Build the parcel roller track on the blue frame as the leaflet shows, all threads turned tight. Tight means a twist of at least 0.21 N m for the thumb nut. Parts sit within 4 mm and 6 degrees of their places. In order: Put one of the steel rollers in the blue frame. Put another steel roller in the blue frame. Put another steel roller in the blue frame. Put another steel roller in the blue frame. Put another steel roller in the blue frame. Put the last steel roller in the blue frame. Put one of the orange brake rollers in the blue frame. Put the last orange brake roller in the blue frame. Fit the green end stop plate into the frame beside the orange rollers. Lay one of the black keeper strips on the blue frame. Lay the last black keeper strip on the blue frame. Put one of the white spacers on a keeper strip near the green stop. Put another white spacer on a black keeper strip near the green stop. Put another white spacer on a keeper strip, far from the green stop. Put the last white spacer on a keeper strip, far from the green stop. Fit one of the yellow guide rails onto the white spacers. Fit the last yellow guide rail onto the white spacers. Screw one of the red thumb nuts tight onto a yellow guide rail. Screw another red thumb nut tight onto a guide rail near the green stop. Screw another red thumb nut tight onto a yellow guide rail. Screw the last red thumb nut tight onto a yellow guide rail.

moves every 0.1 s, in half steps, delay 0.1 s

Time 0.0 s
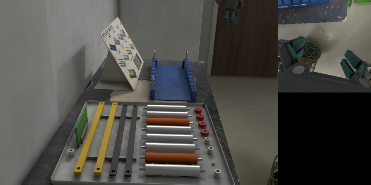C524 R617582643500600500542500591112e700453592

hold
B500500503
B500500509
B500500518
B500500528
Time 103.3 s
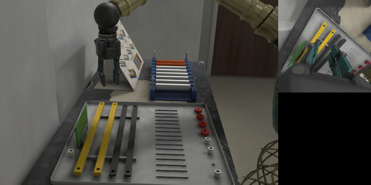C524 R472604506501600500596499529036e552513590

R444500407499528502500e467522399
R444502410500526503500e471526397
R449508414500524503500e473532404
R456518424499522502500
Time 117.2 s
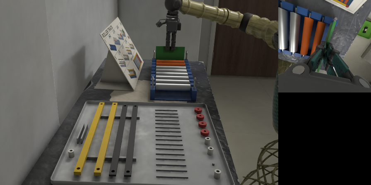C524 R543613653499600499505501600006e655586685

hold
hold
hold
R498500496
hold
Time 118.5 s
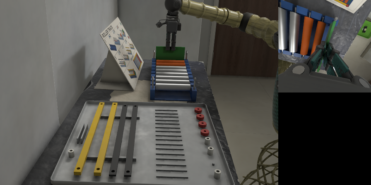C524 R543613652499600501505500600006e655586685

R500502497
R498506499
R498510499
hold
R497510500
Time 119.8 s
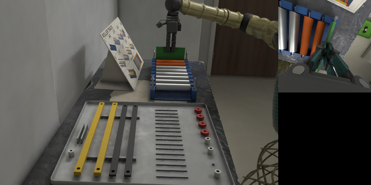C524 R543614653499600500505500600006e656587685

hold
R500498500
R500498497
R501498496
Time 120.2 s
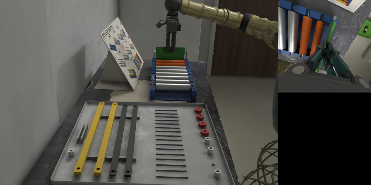C524 R543614654500600499505501600006e656587685

R500498493
R500498493
R500498493
R499498492
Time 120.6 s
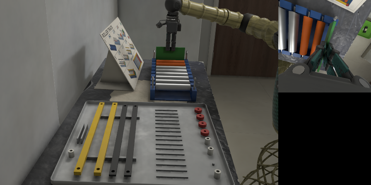C524 R543614653499600500505500600006e656587685

R500498490
hold
R500498493497500500500
R500498493
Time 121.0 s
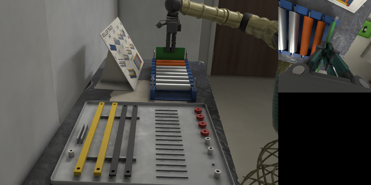C524 R543614652499600501505499600006e655586685

R499498494
R501498496
R501500498
R500502500
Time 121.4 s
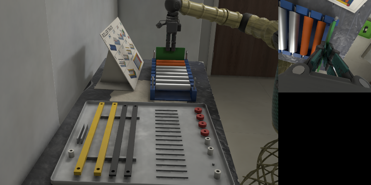C524 R543614652499600499505501600006e655586685

hold
hold
R501508498
R501518498
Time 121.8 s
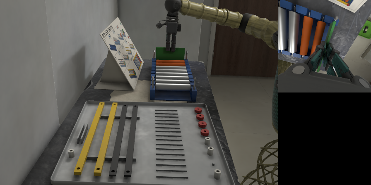C524 R543615653499600500505500600006e655586685

R500532500
R498542499
R500536500
R501522498
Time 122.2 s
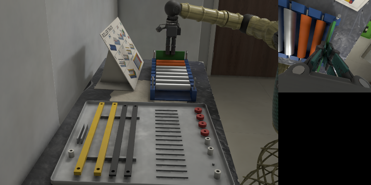C524 R543621653499600500505500600006e656588685

R500510497
R500502497
hold
hold
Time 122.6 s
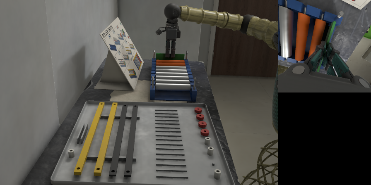C524 R543623653500600500505500600006e657588685

R501502496499500502540
R501502496499500502540
R500502497499500502540
R500500500500500503530
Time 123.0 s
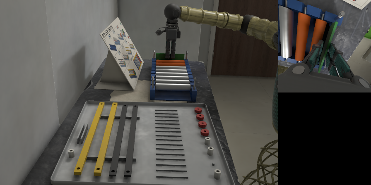C524 R543624652500600499505501600032e657588685

hold
R501498498500500500500
R500494500
R500486500
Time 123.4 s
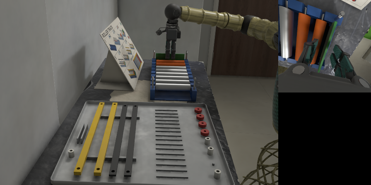C524 R543624653499600499505501600050e657589685

R500468497
R499448494
R495434479500496500500
R486428451500488500500
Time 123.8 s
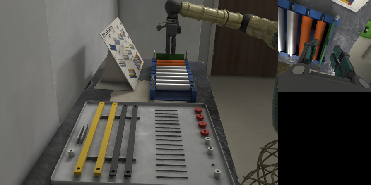C524 R543616652499600499505501600050e656587685

R479436423501480498500
R473454404501476498500
R470474394500476500500
R470486389500474500500
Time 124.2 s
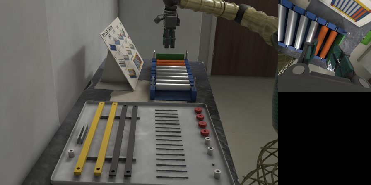C524 R538604635499600500489500599050e646573685

R468494390500472500500
R467498392500472500500
R469500396497474500500
R470502399497474500500
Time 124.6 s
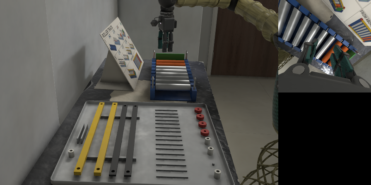C524 R532602611500600501469499595050e632555680

R469504400497474500500
R466502394497472500500e420440457
R467498389499472502500e418448453
R468498390499474502500
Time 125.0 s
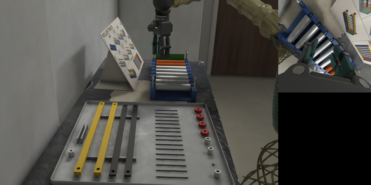C524 R525603588500600500451500587050e615539672

R469500393499474502500
R466502394497472500500e419458438
R466500391497472500500e417468434
R468500395499474502500e422470431
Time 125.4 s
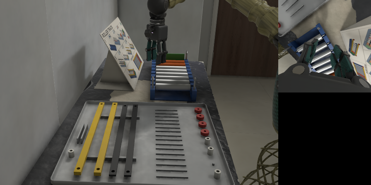C524 R518603564500600500434500575050e597528658

R468500395499474502500e422472426
R467500392499474502500e423476422
R467500392499474502500e426482422
R469500393499472502500e430488419
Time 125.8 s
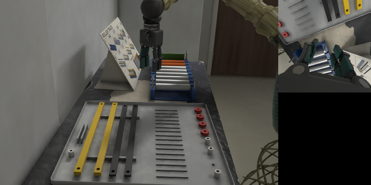C524 R512603541500600500420500561050e580521641

R466500394498472499500e432490416
R466500394498474499500e435494416
R467500392499474502500e438500415
R467500392499472502500e441502410
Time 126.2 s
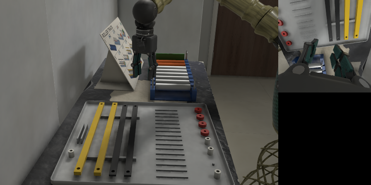C524 R505603518501600500410501543050e565518622

R466500394499474502500e447504412
R466500394499474502500e450508409
R468500395499472502500e453512409
R468502395499474502500e455516408
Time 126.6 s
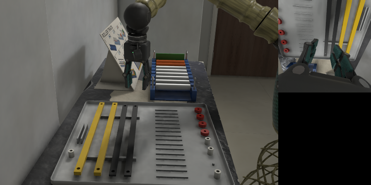C524 R499603494501600501403501523050e553519602

R470508402499476502500e462516413
R472518413499478502500e467520419
R477528436499484502500e474524441
R486538465499490502500e481526469
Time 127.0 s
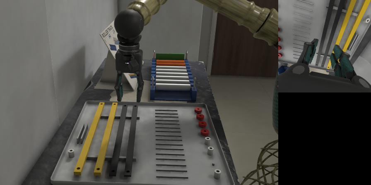C524 R493605474501600500400501506050e544523582

R494536488e488520489
R498524499
R500510500
hold
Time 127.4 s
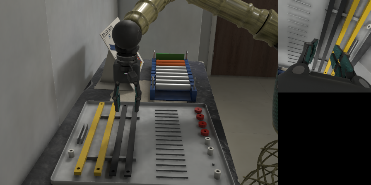C524 R492612471500600500400500503050e541527577

R500500500
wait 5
R500502503
hold
hold
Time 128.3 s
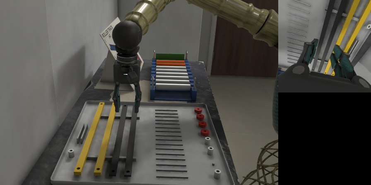C524 R492612471500600500400500503050e541527578

hold
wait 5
R504506498500500500482
R508516499
R514534498
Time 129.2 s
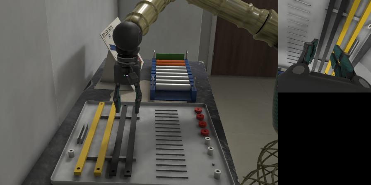C524 R493613471500600500400500503044e541527578

R518552499e492520501
R518562499e488528499
R511564498e488528496
R507562497e489526495
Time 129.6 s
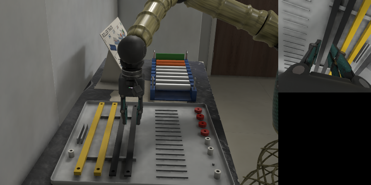C524 R496625471500600500400500503032e540531578

R504554498e489526495
R500538500e492520497
R500520500e496512499
R501506498
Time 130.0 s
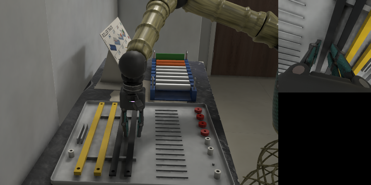C524 R496635471500600500400500503032e538536576

hold
R500500500
hold
R500500500500500500468
hold
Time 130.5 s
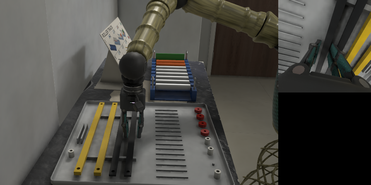C524 R497636470500600500400500503031e537537576

hold
hold
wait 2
R500490500
R500478500
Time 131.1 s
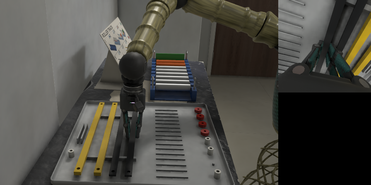C524 R497636470500600500400500503020e537537576

R500454503
R504430508e515466516
R507414525e523460534
R509410546e529458548
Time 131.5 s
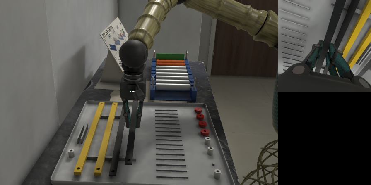C524 R497624472500600500400500503020e539532578

R513418567e537462569
R519434583e540468581
R521450594e543476588
R520462599e546482590
